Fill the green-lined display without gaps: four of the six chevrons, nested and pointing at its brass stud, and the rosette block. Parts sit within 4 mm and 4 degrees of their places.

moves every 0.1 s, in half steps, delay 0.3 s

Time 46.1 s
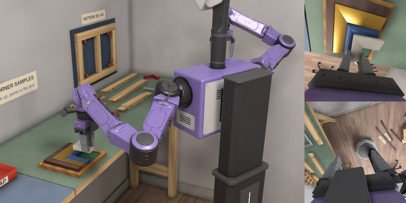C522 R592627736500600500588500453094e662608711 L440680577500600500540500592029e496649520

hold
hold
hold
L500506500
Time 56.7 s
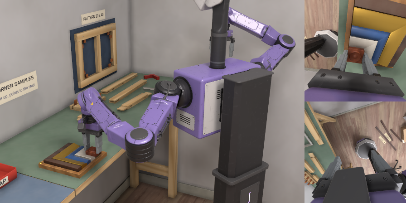C522 R591627737500600500588500453094e662608711 L443686585500600500409500542045e493645519

hold
hold
L500498500500498500510
L500498500500498500506
hold
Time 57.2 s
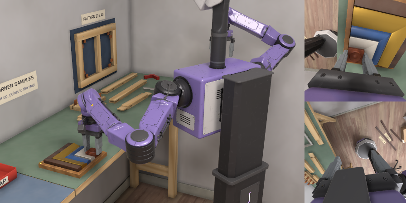C522 R591627737500600500588500453094e662608711 L443687585500600500409500542045e493646520

L500500500
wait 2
L500488500
L500474500500502500540
L500448500500502500540
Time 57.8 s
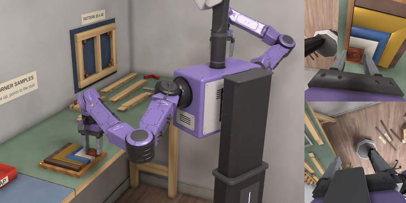C522 R592627737500600500588500453094e662608711 L443687585500600500409500541051e493646520

L503426500500500500523
L504410499
L508406500
L510416499
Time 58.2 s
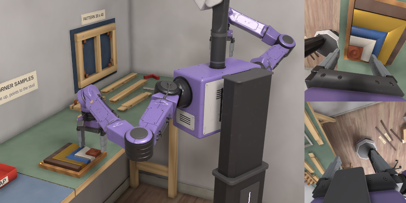C522 R591627737500600500588500453094e662608711 L443682585500600500409500542094e492644520

L511432501
L510456502
L508474500
hold
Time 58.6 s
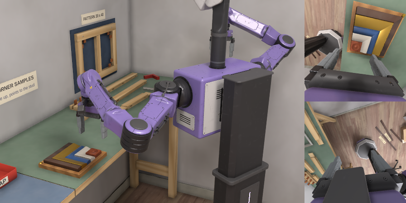C522 R592627737500600500588500453094e662608711 L444667585499600500409499542094e490636519

hold
hold
hold
hold
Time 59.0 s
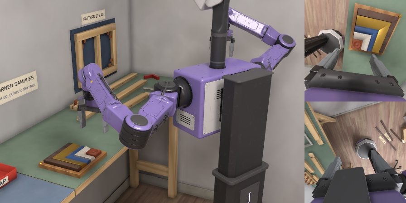C522 R592627737500600500588500453094e662608711 L445662585500600500409500542094e490633519

hold
hold
hold
hold
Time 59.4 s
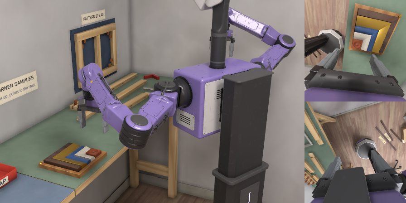C522 R591627737500600500588500453094e662608711 L445662585500600500409500542094e490633519

hold
hold
hold
hold
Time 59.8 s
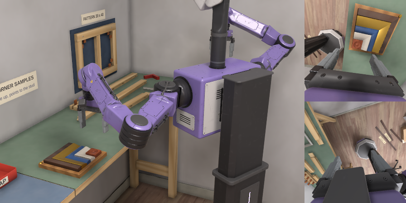C522 R592627737500600500588500453094e662608711 L445662585500600500409500542094e490633519

done
